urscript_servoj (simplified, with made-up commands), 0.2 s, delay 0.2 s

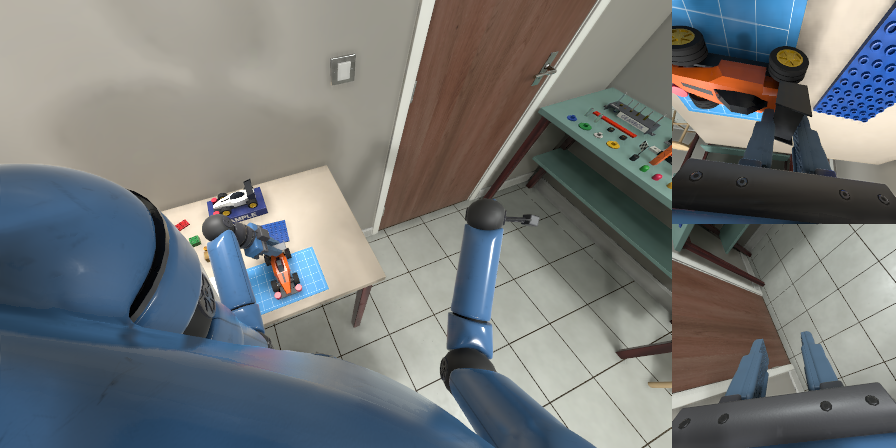R joints -11 19 98 -24 -82 -104, 659 -197 210, 61 -30 -73, -77 -43 -46, 39. L joints 47 -4 107 32 -101 -85, 387 378 71, 38 -35 -86, 70 72 2, 24. Torso joints 725. Base. Camera 91 26 838, 50 23 -83, 41 -91 0
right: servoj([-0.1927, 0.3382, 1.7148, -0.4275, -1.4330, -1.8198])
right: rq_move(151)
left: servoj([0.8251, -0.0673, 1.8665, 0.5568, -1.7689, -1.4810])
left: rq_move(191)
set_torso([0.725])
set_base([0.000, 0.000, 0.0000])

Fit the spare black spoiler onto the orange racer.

right: servoj([-0.1937, 0.3403, 1.7170, -0.4282, -1.4374, -1.8211])
left: servoj([0.8263, -0.0673, 1.8704, 0.5590, -1.7795, -1.4752])
left: rq_move(252)
set_torso([0.723])
set_base([0.000, 0.000, -0.0002])
